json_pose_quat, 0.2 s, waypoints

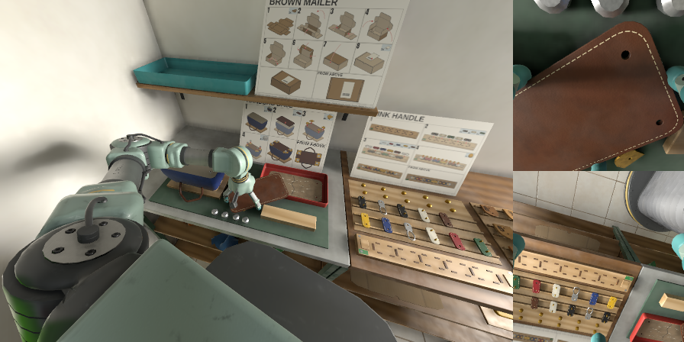R 329 -348 1117, 0 0 -100, 0 100 0, 142, tips 0 -82 147, 71 41 147, -71 41 147. L 422 288 837, 20 6 -98, -71 70 -10, 135, tips 0 75 147, 66 -38 147, -65 -37 147. Base. Camera 94 40 1404, 59 35 -72, 50 -86 0
{"right": {"position": [0.329, -0.348, 1.117], "rotation": [0.001, 0.000, 1.000, 0.000], "gripper": 0.142, "thumb": [0.000, -0.082, 0.147], "index": [0.071, 0.041, 0.147], "middle": [-0.071, 0.041, 0.147]}, "left": {"position": [0.422, 0.288, 0.837], "rotation": [0.104, -0.390, 0.915, -0.011], "gripper": 0.135, "thumb": [0.000, 0.075, 0.147], "index": [0.066, -0.038, 0.147], "middle": [-0.065, -0.037, 0.147]}, "base": [0.000, 0.000, 0.000]}

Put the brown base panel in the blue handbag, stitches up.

{"right": {"position": [0.330, -0.349, 1.117], "rotation": [0.000, 0.000, 1.000, 0.000]}, "left": {"position": [0.421, 0.288, 0.841], "gripper": 0.121, "thumb": [0.000, 0.070, 0.148], "index": [0.057, -0.033, 0.149], "middle": [-0.056, -0.033, 0.150]}}
